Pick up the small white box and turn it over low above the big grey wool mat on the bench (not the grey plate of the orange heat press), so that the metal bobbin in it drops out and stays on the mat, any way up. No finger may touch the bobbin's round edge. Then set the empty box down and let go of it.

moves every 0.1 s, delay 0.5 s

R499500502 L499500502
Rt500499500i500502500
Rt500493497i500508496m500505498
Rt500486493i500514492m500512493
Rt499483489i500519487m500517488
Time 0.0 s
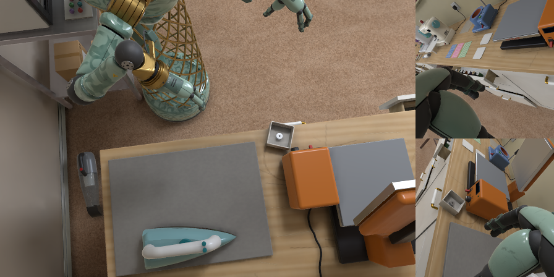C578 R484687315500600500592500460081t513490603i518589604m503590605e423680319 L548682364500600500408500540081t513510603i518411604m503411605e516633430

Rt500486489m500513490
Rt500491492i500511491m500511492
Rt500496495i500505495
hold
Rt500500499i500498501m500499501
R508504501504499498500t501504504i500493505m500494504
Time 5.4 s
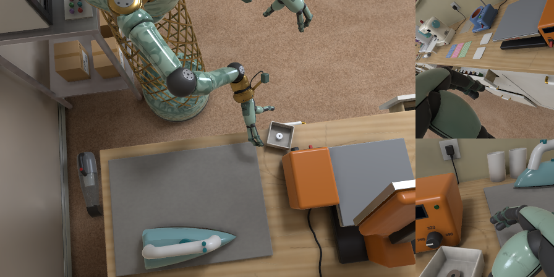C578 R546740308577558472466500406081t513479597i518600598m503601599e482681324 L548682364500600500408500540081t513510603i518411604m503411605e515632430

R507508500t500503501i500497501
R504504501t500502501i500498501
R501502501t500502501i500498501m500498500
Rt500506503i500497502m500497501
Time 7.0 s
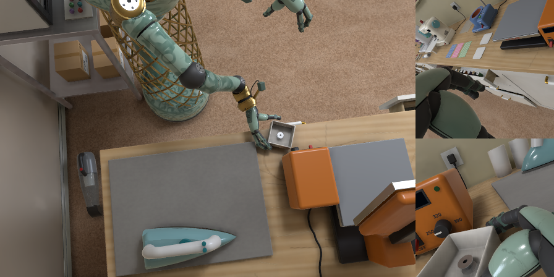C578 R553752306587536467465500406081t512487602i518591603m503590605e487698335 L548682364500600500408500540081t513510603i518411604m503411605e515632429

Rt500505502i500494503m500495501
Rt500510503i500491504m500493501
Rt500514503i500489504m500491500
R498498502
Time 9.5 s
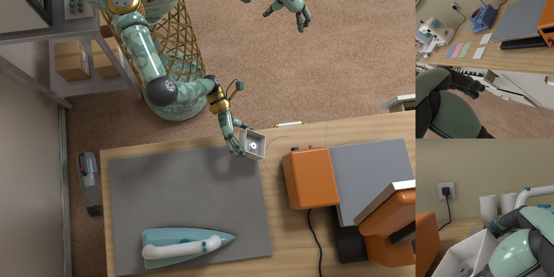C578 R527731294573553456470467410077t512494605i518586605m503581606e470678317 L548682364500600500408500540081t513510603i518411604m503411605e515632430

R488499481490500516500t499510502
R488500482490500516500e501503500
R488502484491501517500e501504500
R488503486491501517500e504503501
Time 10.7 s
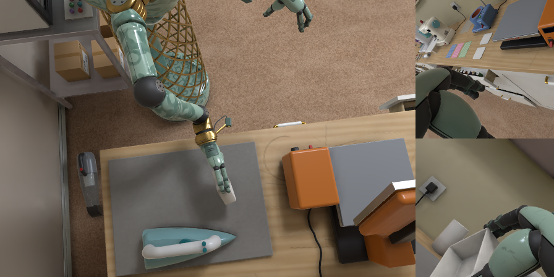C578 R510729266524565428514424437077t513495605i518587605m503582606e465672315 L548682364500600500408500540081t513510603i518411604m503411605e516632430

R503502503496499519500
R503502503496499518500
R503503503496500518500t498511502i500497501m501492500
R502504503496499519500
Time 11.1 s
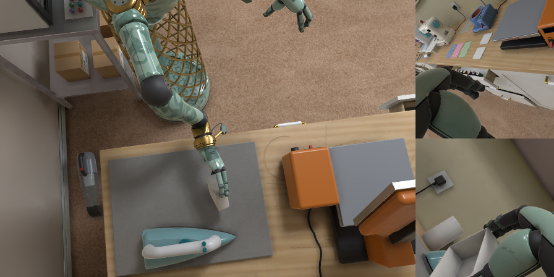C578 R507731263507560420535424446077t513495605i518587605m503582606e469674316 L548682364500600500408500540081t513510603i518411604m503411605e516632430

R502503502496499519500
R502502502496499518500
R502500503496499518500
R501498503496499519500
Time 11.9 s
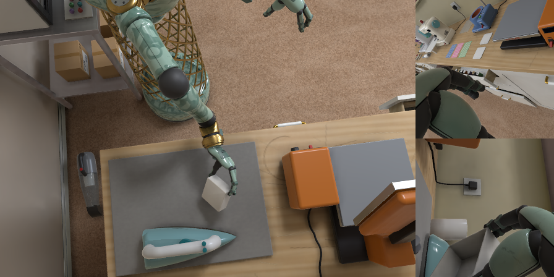C578 R509733263479545413574449455077t512495605i518587605m504582606e479674321 L548682364500600500408500540081t513510603i518411604m503411605e515632430

hold
R498498503502501492500
R496497504503502484500
R495497504503502481500
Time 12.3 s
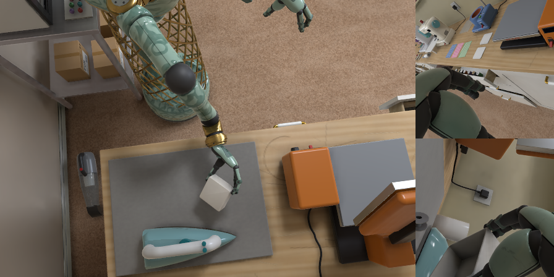C578 R509733263469532410586469459077t512495605i518587605m504582606e482674324 L548682364500600500408500540081t513510603i518411604m503411605e515632430

R495497504503502481500e489502493
R494496504504502481500
R493495504504502481500
R493496505504502482500
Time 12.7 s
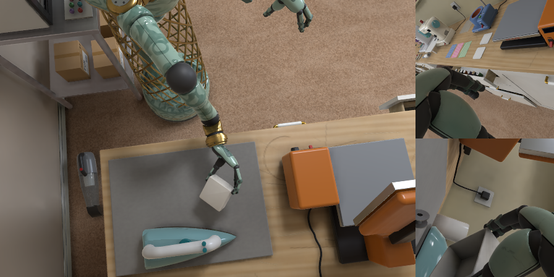C578 R509733264470533411585468459077t513495605i518587605m504582606e482673323 L548682364500600500408500540081t513510603i518411604m503411605e515632430

R493496505503502482500
R492495505503502481500
R492496505504502481500
R492496505504502482500
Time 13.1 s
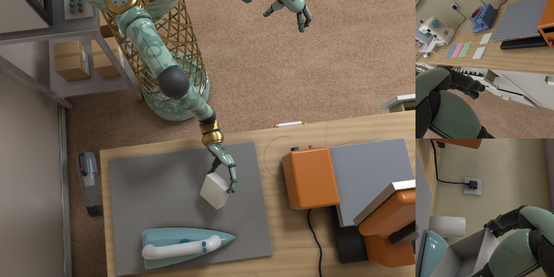C578 R507732265478545414572447454077t513495605i518587605m504582606e478673320 L548682364500600500408500540081t513510603i518411604m503411605e515632430

R491496506504501482500
R491496506504501481500
R491497505504502481500
R491497505504502482500
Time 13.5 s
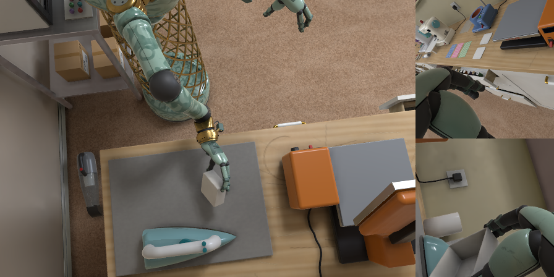C578 R505731266490555417553432449077t513495605i518587605m504582606e473672318 L548682364500600500408500540081t513510603i518411604m503411605e515632430

R491497506504501482500
R491498506504501482500
R490499506504502482500
R490499506504502481500
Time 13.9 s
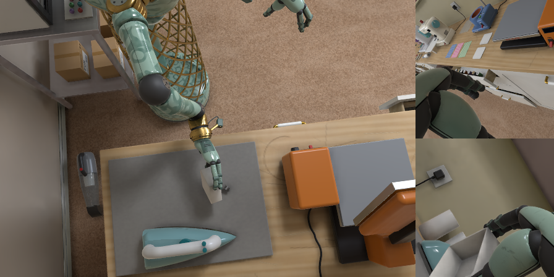C578 R502729268505561421531424443077t513495605i518587605m504582606e467671315 L548682364500600500408500540081t513510603i518411604m503411605e515632430

R490500506504501481500
R491501506504501482500
R491501506504502482500
R491502505504502482500
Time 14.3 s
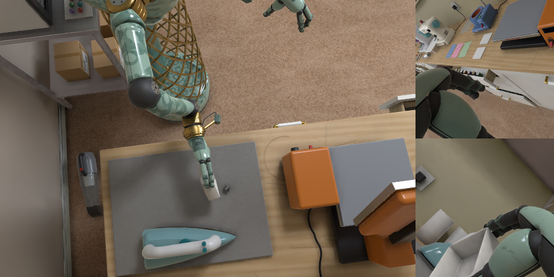C578 R499729270521563425508423437077t513495605i518587605m504582606e461672314 L548682364500600500408500540081t513510603i518411604m503411605e516632430

R491504505505501482500
R492504505505501481500
R492505505504501481500
R492506505504501482500
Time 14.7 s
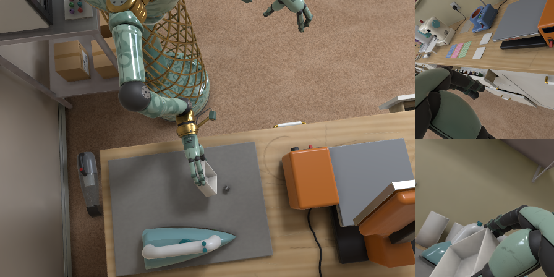C578 R496729272536560429485428432077t513495605i518587605m504582606e455674313 L548682364500600500408500540081t513510603i518411604m503411605e516632430

R493507505505501482500
R493508504505502481500
R493510504504502481500
R494511504504501482500
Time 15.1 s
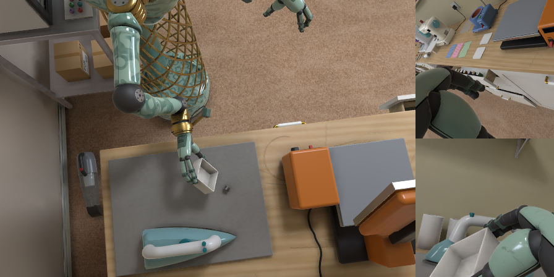C578 R493730274551553432465441428077t513495605i518587605m504582606e451677312 L548682364500600500408500540081t513510603i518411604m503411605e516632430

R495512504505501482500
R495513504505501482500
R495514503505501482500
R496516502505501482500
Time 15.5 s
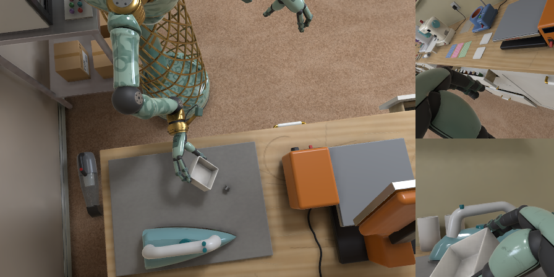C578 R490733275563541434449458425077t513495605i518587605m504582606e450680313 L548682364500600500408500540081t513510603i518411604m503411605e516633430

R497517502505501483500
R498514502503501489500
R499510502
R500506502
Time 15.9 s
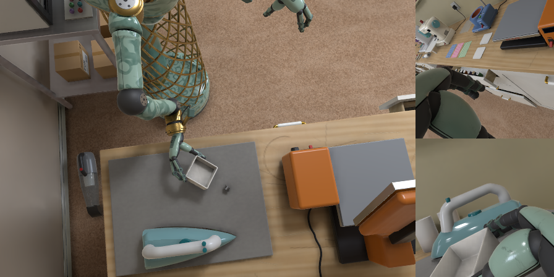C578 R488739276571527435439479424077t513495605i518587605m504582606e452686314 L548682364500600500408500540081t513510603i518411604m503411605e516633430

R500503502
hold
hold
Rt500508502i500497501m500493500
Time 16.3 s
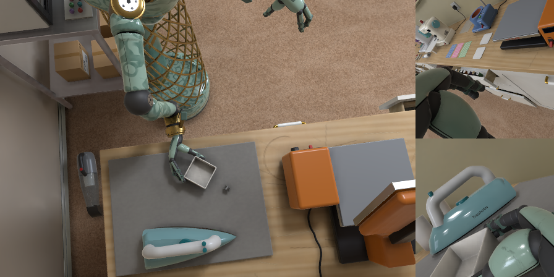C578 R487745277575514436435499424077t513495605i518587605m504582606e455692315 L548682364500600500408500540081t513510603i518411604m503411605e516633430

Rt500503500i500499500m500498500
Rt500499500i500501500m500501500
Rt500499500i500502499m500502500
Rt500500501i500503498m500503500
Rt500499499i500505497m500504500
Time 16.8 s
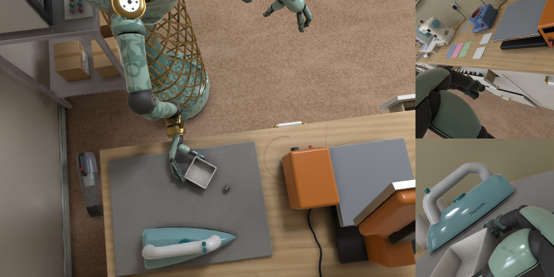C578 R487747277575514435435499424077t513495605i518587605m504582606e456693316 L548682364500600500408500540081t513510603i518411604m503411605e516633430

Rt500489494i500513492m500513494
Rt499486492i500515490
Rt500491495i500508495m500509495
R499500501i500500499
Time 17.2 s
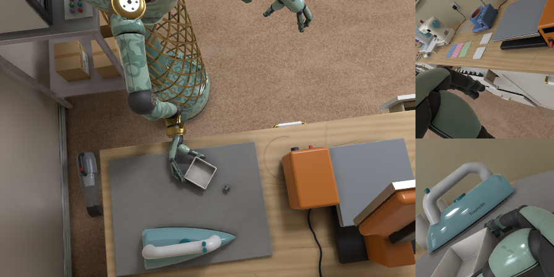C578 R487747277575514435435499424081t512491604i518589604m503584606e456693316 L548682364500600500408500540081t513510603i518411604m503411605e516633430

Rt501500500i500497502
Rt501500500
Rt501501500
hold
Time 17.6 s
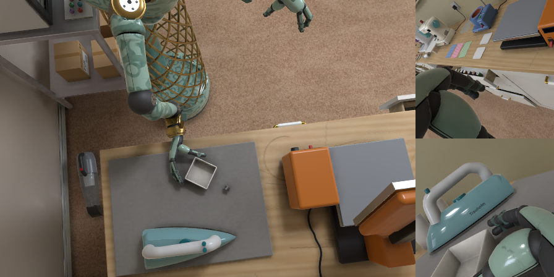C578 R487747277575514435435499424081t512482599i518598599m503595602e456693316 L548682364500600500408500540081t513510603i518411604m503411605e516633430

R499498503t500498499i500504498m500504497
R496495506t499496497
R492491510i500503498
R488479513t500498498
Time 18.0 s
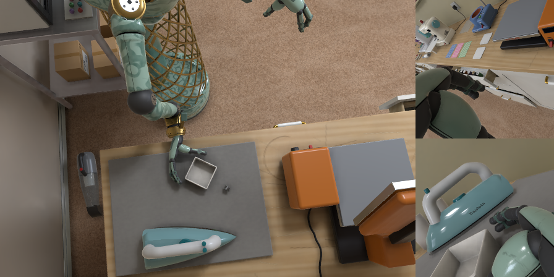C578 R487748277575514435435499424081t513480598i518599598m503598600e456693316 L548682364500600500408500540081t513510603i518411604m503411605e516633430

R485467514m500501500
R486459512
R490458510
R495473506
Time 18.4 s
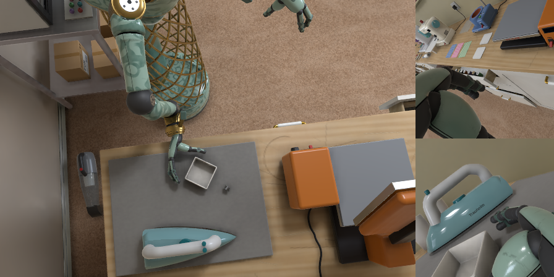C578 R486746278575514435435499424081t513478597i518602597m503602598e455693316 L548682364500600500408500540081t513510603i518411604m503411605e516633430

R498490503
hold
hold
hold
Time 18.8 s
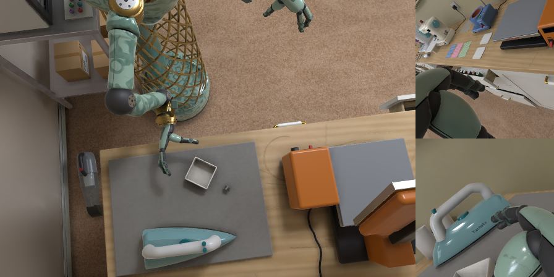C578 R481732283575515435435499424081t512477596i518602596m503603597e445684313 L548682364500600500408500540081t513510603i518411604m503411605e516632430

hold
hold
hold
hold
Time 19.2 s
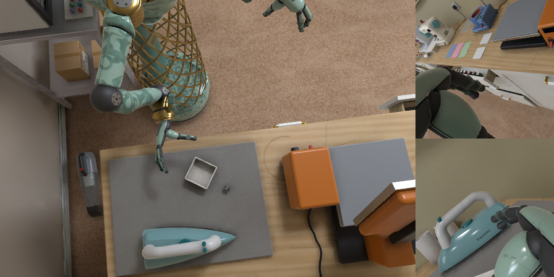C578 R480727284575514435435499424081t512477596i518602596m503603597e437681314 L548682364500600500408500540081t513510603i518411604m503411605e516633430

hold
hold
hold
hold
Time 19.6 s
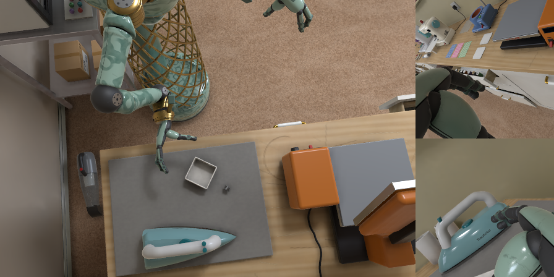C578 R480727284575514435435499424081t512477596i518602596m503603597e437681314 L548682364500600500408500540081t513510603i518411604m503411605e516633430

hold
hold
hold
hold
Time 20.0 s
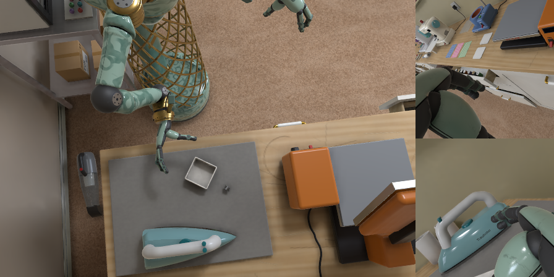C578 R480727284575514435435499424081t512477596i518602596m503603597e437681314 L548682364500600500408500540081t513510603i518411604m503411605e516633430

hold
hold
hold
hold
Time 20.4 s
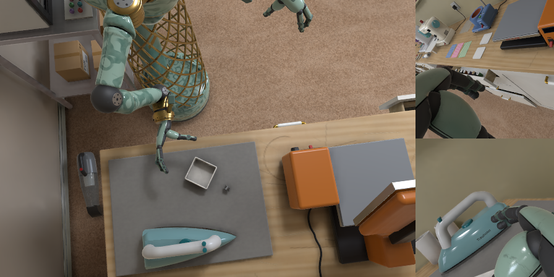C578 R480727284575514435435499424081t512477596i518602596m503603597e437681314 L548682364500600500408500540081t513510603i518411604m503411605e516633430

done
